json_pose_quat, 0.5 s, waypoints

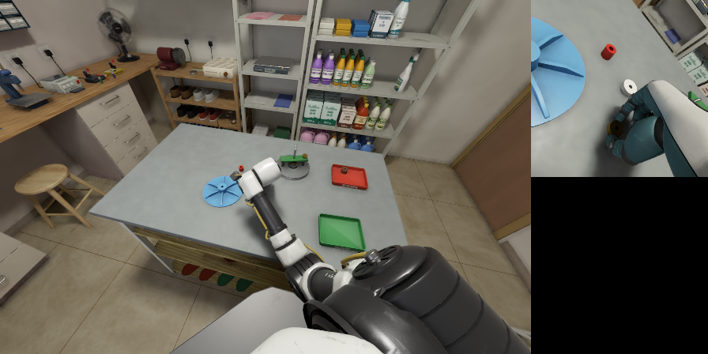R 513 -314 855, 0 0 -100, 90 -43 0, 10, tips 16 30 123, 16 65 124, 6 44 73, -10 40 65, -22 39 59. Base. Head -33 45. Camera 74 -48 1460, 57 -38 -72, -54 -84 1
{"arm": {"position": [0.513, -0.314, 0.855], "rotation": [0.001, 0.845, 0.535, -0.002], "gripper": 0.010, "thumb": [0.016, 0.030, 0.123], "index": [0.016, 0.065, 0.124], "middle": [0.006, 0.044, 0.073], "ring": [-0.010, 0.040, 0.065], "little": [-0.022, 0.039, 0.059]}, "base": [0.000, 0.000, 0.000], "head": [-0.576, 0.784]}

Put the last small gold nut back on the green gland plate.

{"arm": {"position": [0.513, -0.314, 0.853], "rotation": [0.000, 0.845, 0.535, -0.002], "gripper": 0.020, "thumb": [0.015, 0.025, 0.125], "index": [0.014, 0.069, 0.125], "middle": [0.006, 0.044, 0.075], "ring": [-0.010, 0.040, 0.066], "little": [-0.022, 0.039, 0.060]}}
